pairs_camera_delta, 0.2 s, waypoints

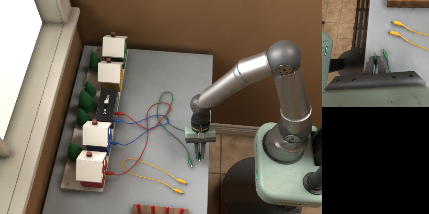R 148 185 1527, 3 87 50, -100 4 -2, 11. Camera 1441, 0 -51 -86

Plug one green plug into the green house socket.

position x=-13 y=-37 z=-14 rotation rx=+0.0 ry=+3.4 rz=+5.6 grip=-11
